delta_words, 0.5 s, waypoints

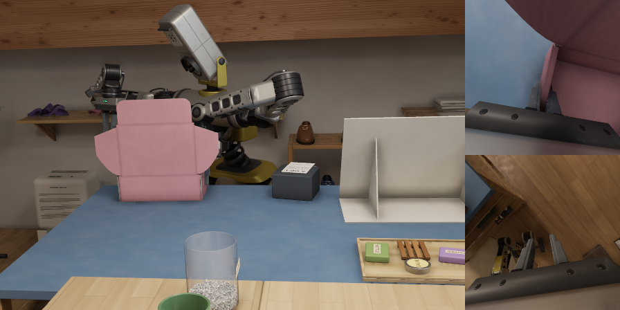R -460 397 2020, -10 99 -13, -80 -1 60, 30. L -110 495 1668, -3 94 -34, -100 0 8, 9. Base. Camera 537, -1 24 97, 100 4 0

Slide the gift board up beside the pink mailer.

R right 0 L up 11 away 1 tipaway 0 open 21 B500500500
